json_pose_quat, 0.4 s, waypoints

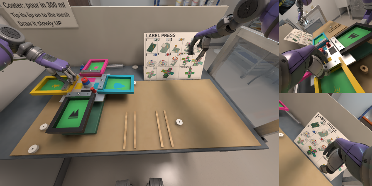R 618 -304 229, 0 0 -100, 97 25 0, 39, tips 15 20 124, 24 73 125, 6 74 125, -10 40 66. L 547 348 139, -1 -1 -100, -1 100 -1, 20, tips 15 -29 124, 24 -63 126, 6 -64 125, -10 -43 55. Base. Head -3 50. Camera 176 -3 465, 65 -3 -76, -4 -100 0
{"right": {"position": [0.618, -0.304, 0.229], "rotation": [0.001, -0.611, -0.792, 0.000], "gripper": 0.039, "thumb": [0.015, 0.020, 0.124], "index": [0.024, 0.073, 0.125], "middle": [0.006, 0.074, 0.125], "ring": [-0.010, 0.040, 0.066]}, "left": {"position": [0.547, 0.348, 0.139], "rotation": [0.006, 0.004, -1.000, 0.003], "gripper": 0.020, "thumb": [0.015, -0.029, 0.124], "index": [0.024, -0.063, 0.126], "middle": [0.006, -0.064, 0.125], "ring": [-0.010, -0.043, 0.055]}, "base": [0.000, 0.000, 0.000], "head": [-0.044, 0.868]}

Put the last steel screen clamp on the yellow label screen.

{"right": {"thumb": [0.015, 0.019, 0.124]}, "left": {"position": [0.547, 0.348, 0.138], "rotation": [0.007, 0.004, -1.000, 0.002], "gripper": 0.027, "thumb": [0.015, -0.025, 0.124], "index": [0.024, -0.068, 0.126], "middle": [0.006, -0.068, 0.125]}}
